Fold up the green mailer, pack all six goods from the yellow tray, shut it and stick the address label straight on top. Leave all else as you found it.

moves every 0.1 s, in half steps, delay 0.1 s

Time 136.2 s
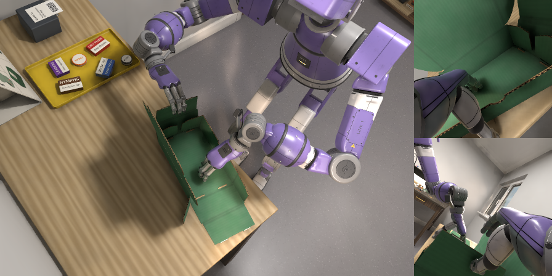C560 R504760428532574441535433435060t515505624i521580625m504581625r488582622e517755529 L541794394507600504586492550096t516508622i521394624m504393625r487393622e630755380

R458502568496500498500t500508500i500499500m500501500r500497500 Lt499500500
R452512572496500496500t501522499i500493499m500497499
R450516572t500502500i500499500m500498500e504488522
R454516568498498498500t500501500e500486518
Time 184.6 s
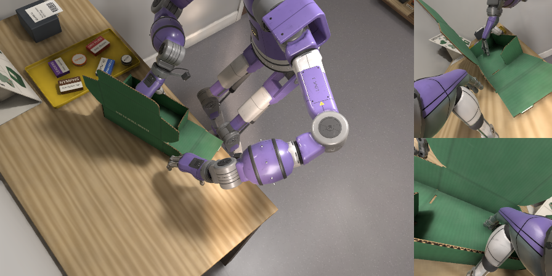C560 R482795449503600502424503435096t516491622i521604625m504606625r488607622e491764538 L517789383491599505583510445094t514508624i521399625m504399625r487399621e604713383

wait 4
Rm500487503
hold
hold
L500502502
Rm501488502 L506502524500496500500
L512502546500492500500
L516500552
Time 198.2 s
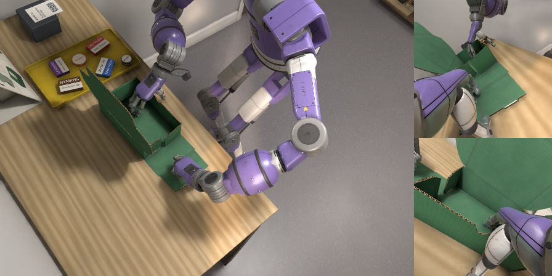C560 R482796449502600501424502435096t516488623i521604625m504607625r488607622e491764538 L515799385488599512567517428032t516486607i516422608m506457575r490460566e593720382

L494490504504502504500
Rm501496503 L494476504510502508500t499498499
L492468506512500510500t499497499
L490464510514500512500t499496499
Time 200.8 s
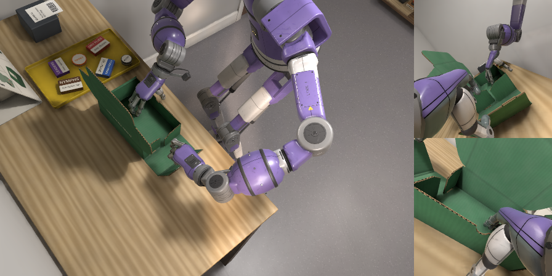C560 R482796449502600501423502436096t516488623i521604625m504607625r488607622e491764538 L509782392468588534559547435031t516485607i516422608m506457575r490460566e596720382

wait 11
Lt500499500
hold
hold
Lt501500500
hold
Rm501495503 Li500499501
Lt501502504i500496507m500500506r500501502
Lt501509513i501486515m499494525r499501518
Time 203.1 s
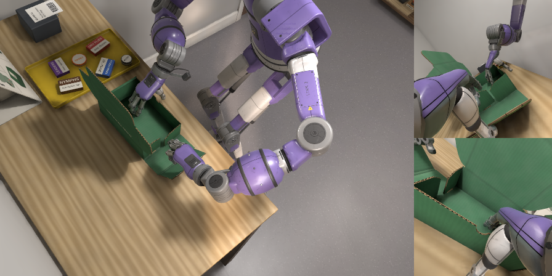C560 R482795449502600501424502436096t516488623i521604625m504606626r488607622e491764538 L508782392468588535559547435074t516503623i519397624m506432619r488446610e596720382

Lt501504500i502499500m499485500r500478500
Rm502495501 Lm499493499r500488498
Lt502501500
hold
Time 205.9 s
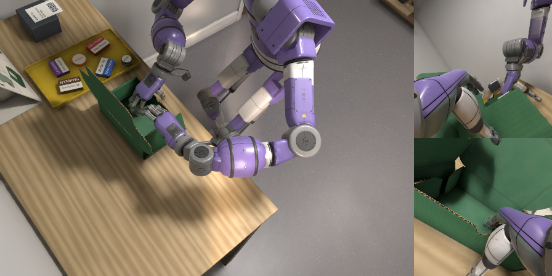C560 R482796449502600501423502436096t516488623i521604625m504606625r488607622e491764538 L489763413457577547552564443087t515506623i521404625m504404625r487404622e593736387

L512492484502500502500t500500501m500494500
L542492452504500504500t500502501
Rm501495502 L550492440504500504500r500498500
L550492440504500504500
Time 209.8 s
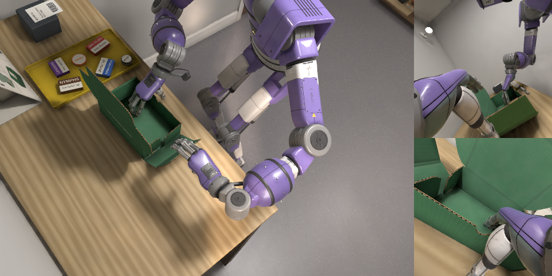C560 R482796449502600501424502436096t516488623i521604625m504607625r488607622e491764538 L515762384452571552548571448093t515507624i521399625m504399625r487398622e601739390

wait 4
L504510492t500497500i500506500m500505500r500504500
L510518486498500498500t500491500i500512500m500511500r500510500
L510522486t500489500i500513500m500512500r500512500
Rm502494502 L510520486498500498500t500490499i500513500m500512500r500512500
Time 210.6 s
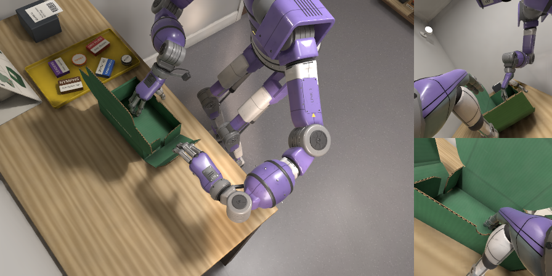C560 R482796449502600501424502436096t516488623i521604625m504607625r488607622e491764538 L516765382453572551548570447079t515501625i521408625m504406625r487405622e601739390

L510522486498500496500t500490499i500513500m500512500r500512500
L508522488t500489500i500506500m500512500r500512500
L504524494t500495500i500505500m500505500r500505500
L500526496t500496500m500504500r500504500
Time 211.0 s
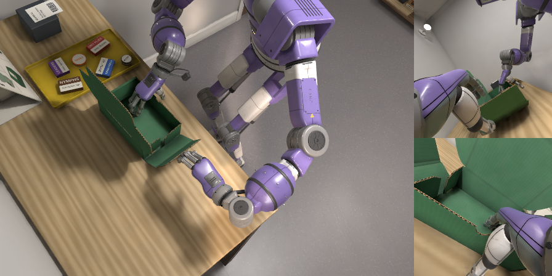C560 R482796449502600501424502436096t516488623i521604625m504606625r488607622e491764538 L518769379454573551549569446053t515489624i521421625m504421625r487420622e600740390

L498528498t500497500
L498528500t500496500
L498526500t500494500i500504500m500502500
L498526500t500499500i501500500m500500501
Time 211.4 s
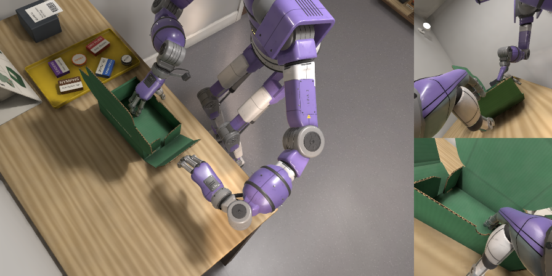C560 R482796449502600501423502436096t516488623i521604625m504606625r488607622e491764538 L518775379454573551549569447047t515485624i520423625m504423625r487422622e598742391

L498528500t500499500m500499500
L494528504t500501500i500498500m500499500
L476530524
L458524544502500502500
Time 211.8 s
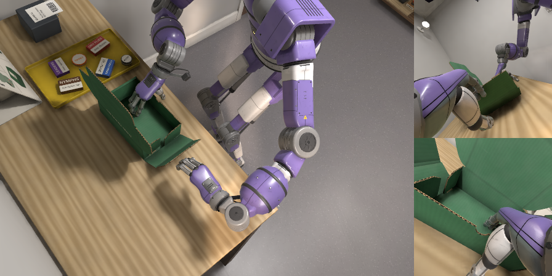C560 R482796449502600501423502436096t516488623i521604625m504606625r488607622e491764538 L517781380454573551549569447045t515483624i521423625m504423625r487422622e595745393

L452500548e498514510
L454476542502500502500e502502502
L450466540502500502500e496500500
L444470542
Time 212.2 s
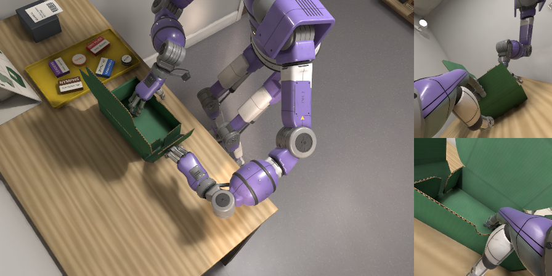C560 R482796449502600501423502436096t516488623i521604625m504606625r488607622e491764538 L507779391453571552548570447045t515483624i521423625m504423625r487422622e594748394

L444478548496498498500
L450488550492498492500
L450502552484500484500
Rm501495503 L452514550476500480500
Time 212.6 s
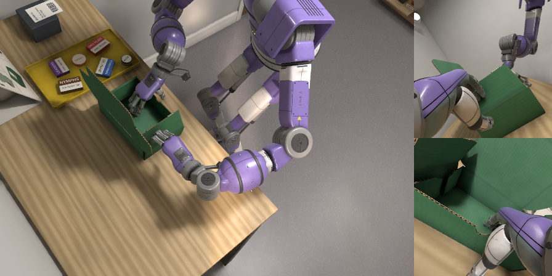C560 R482796449502600501423502436096t516488623i521604625m504606625r488607622e491764538 L496775401456576548552565445045t515483624i521423625m504423625r487422622e592749395

L466518538478500482500
L484518522482500484500e492482488
Rm501495502 L492518514482500484500
L494516512484500486500m500498501
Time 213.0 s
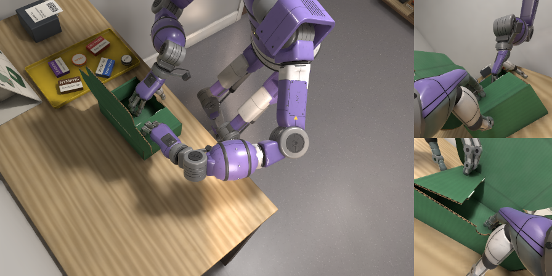C560 R482795449502600501423502436096t516488623i521604625m504606626r488607622e491764538 L490779408467588535559548435045t515483624i521423625m504424625r487422622e588746393

L494512508490500490500m500498501
hold
hold
hold
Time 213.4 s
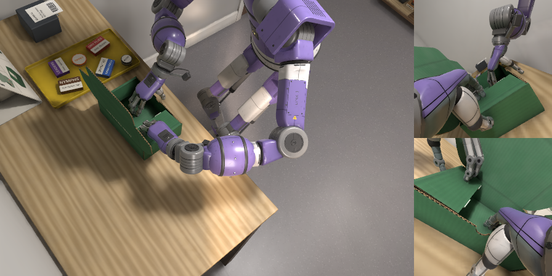C560 R482795449502600501424502436096t516488623i521604625m504606626r488607622e491764538 L489781409472591530562541433045t515483624i521423625m504423625r487422622e586744391

Rm502495501 Lm500499501
hold
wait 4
L500506502494500494500t500499500i500501500m500502500r500501500
L500510504488500488500t500497500r500502500
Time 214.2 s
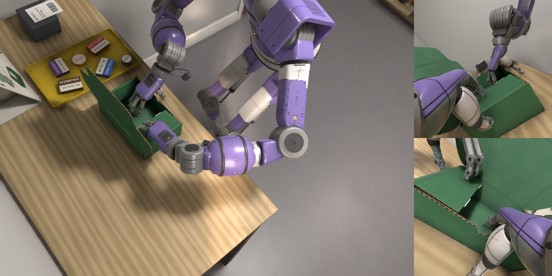C560 R482796449502600501424502436096t516488623i521604625m504607625r488607622e491764538 L489781409472591530562541433046t515483624i521423625m504422626r487422622e586744391

L500512504484500486500t500491499i500504500m500504499
L500512504484500484500t500493499m500503499r500505500
L500514504480502480500
Rm501494503 L500516502474502476500t501496500i500503500m500504500r500506500
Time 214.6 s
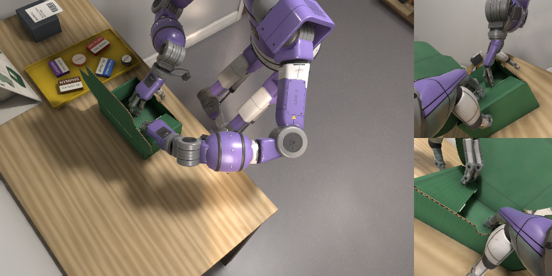C560 R482796449502600501424502436096t516488623i521604625m504607625r488607622e491764538 L490783410481596520565528429039t515478624i521426625m504423625r488425622e585742390

L498516502474500476500i500503500
L498516500478500480500t500497500i500503500
L500518496486500488500t500496500i500503500m500503500r500503500
L504518494i500503500m500503500r500501500
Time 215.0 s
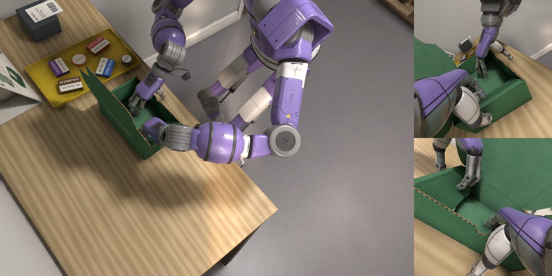C560 R482795449502600501424502436096t516488623i521604625m504607625r488607622e491764538 L490786410498600502567503426033t515475624i521428625m504426625r488430622e579740389

L506518492t500496499i500504499m500503499r500501500
L506518492t500496499i500504499m500503499r500501500
L506514492506500502500m500503500
Rm501494502 L506510490510500506500i500503500
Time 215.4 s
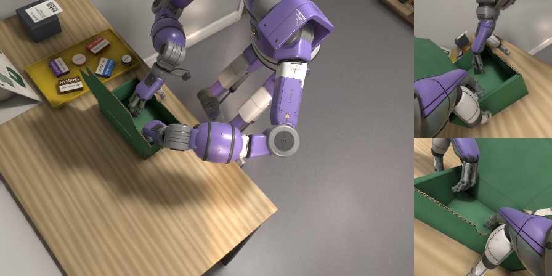C560 R482795449502600501424502436096t516488623i521604625m504607625r488607622e491764538 L491789409500600500567500426025t515470623i521431625m504430624r488431622e579740389

L506506490512500510500t500499500r500502500
L506504490512500512500t500497500i500504500m501502500
L504502490514500512500t500496499i500505499m501503499r500502499
L504500492514500512500t500495499i500507499m500504499r500503499
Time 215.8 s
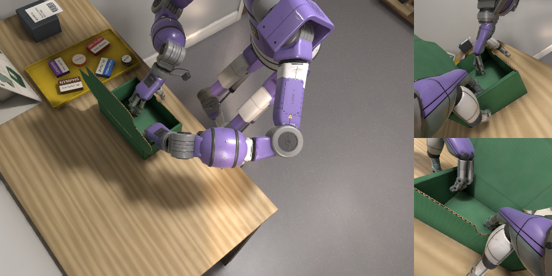C560 R482795449502600501424502436096t516488623i521604625m504606625r488607622e491764538 L492790408493599508567511426023t516468623i521431625m504430625r487431622e582741389

L502500494508498508500t500495499i500508499m500505499
Lt501495499i500508498m500505499
Lt501494498i500509498m500505499
Lt501492498i500510498m500506499
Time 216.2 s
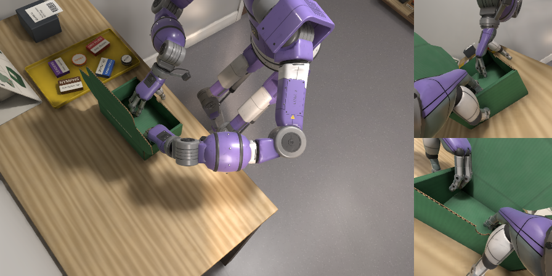C560 R482795449502600501424502435096t516488623i521604625m504606625r488607622e491764538 L492789408487598514566519428017t516465622i521433625m504432625r487432622e585742390

Lt501491497r500503499
Lt501490497i500511497m500506498
Lt501488496i500512497m500507498
Lt501487495i499513496m500508497
Lt501486495
Lt501485494i499514496
Lt502484494m501508497
Rm500495501 Lt502483493i500515495m501509497
hold
Lt502481493i500516495r501503499
Lt502480492i499517495m500510497
hold
Lt502478490i499518494m500510496
Rm500494503
Lt503476490i500519494m500511496
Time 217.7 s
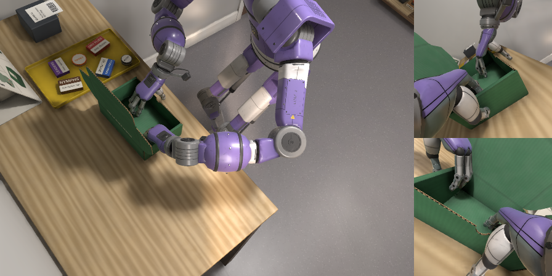C560 R482796449502600501424503435096t516488623i521604625m504607625r488607622e491764538 L492789408487598514566519428015t516464622i521434625m504433625r488433621e585742390

Lt503475489i499520493
hold
Lt503474487i499521492m501512495r500504499
L500502494502500502500t504473487
L502502494506500506500t504472486i500522492m501513495
L502500492510500510500
L502500492514498512500t504471486i500523492r500504499
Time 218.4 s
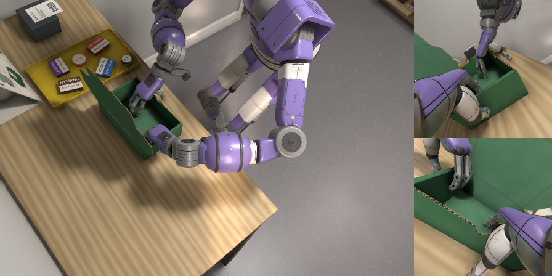C560 R482796449502600501424502435096t516488623i521604625m504607625r488607622e491764538 L493789408486598516566521428015t516463622i521434625m504433625r488433621e585743390

L502498492514498512500
L502498494514498514500e512504502
L502496494514500514500
L500496496510500508500t503472485i498522491m500512495r500504499
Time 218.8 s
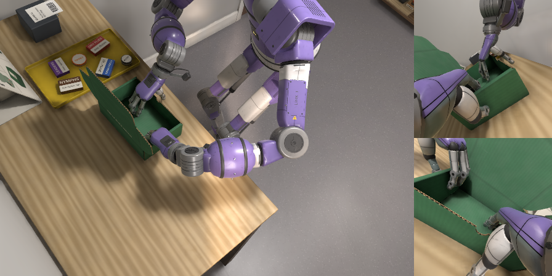C560 R482796449502600501424502435096t516488623i521604625m504606625r488607622e491764538 L493790407477594525564534431009t516461622i522437625m504436625r487435621e588744391

Lt503473486m500510496
Li497519492
hold
Lr501503500
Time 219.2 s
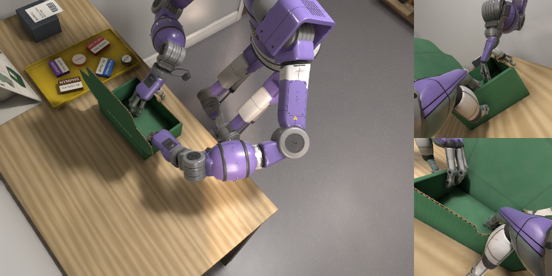C560 R482795449502600501424502435096t516488623i521604625m504606625r488607622e491764538 L493790407474592529562538432004t516459622i523440625m504440624r487437620e588745392

hold
hold
hold
Lr500504499
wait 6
Rm501494502
hold
hold
hold
Lt505472485m501509496r500505498
hold
hold
hold
hold
hold
L498496500498498498500t504475487i499517493m500508497
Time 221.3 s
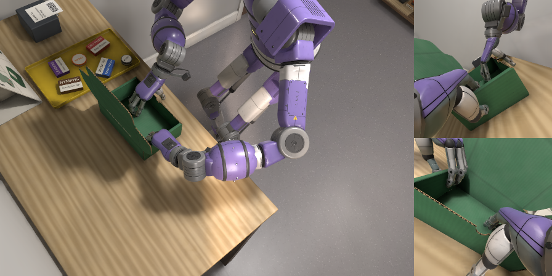C560 R482795449502600501424502435096t516488623i521604625m504606625r488607622e491764538 L493789407474592529562538432004t515459622i521440625m504440624r487438621e588745392

R504514506 L498496500494498496500t503482492i500513495m500506498r500503499
R510482510 L498498500494500496500t502487495i500510497m500504499
R514442514 L498500500496500494500t502490497i500508498m501503499r500502499
R510410508m500499500e474474476 Lt502493498i499507498
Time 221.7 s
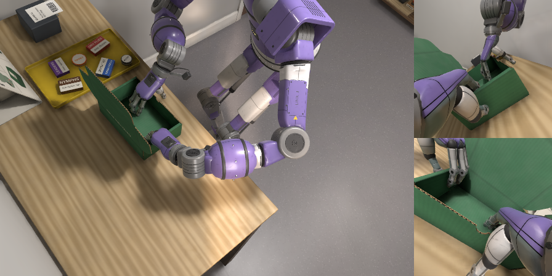C560 R483794450504600503424505435096t516488623i521604625m505604627r488607622e491764538 L493789407476594525563535431004t515459622i521440625m504439625r487438621e588744391

R514406502m500504499e472470464 Lt501494498i499507497m500502499
R540422480504498496500m499505499e478466438 Lt500495498i500506497m500501499r501500500
R570444454508496492500m499504499e480454414 L500500500t500496498i500505498
R584458442508496492500e480442406 Lr500499500
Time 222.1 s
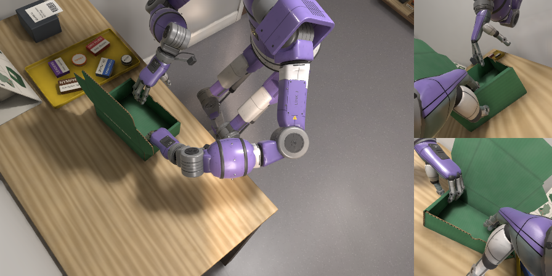C560 R488776449506600504424507435096t516488623i521604625m504605626r488607622e486758530 L493789407478594524564533430006t516460622i520440625m504440625r487439620e587744391

R586466438506496494500e486436406 Lt500495499m500501500
R584480434504498496500e498438408 L500500500498500500500i500505499r500499501
R580494430e508440414 Lt500496499
R564512442e510452434
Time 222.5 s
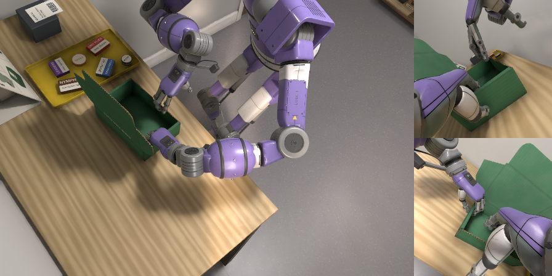C560 R506769436510599509426513434096t516488623i521604625m504607626r488607622e484745509 L493789407478595524564532430006t516460623i521439625m504439625r488438621e587743391

R544522460e506464458 Lt500496499m500502500r500501500
R522516480e504482480
R506506494e500494496
Lt501495498i500506498r500501500
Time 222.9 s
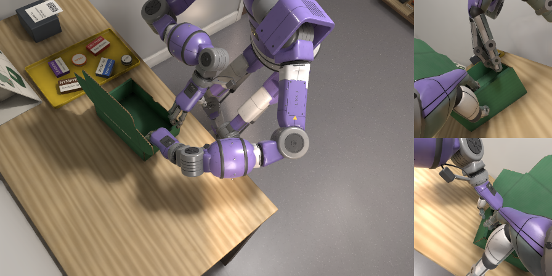C560 R517772427510599510426514434096t516488623i521604625m504607626r488607622e486737498 L493789407478595524564532430006t516461623i521439625m504439625r488438621e587743391

R500500500
hold
hold
R502500500 L502500502
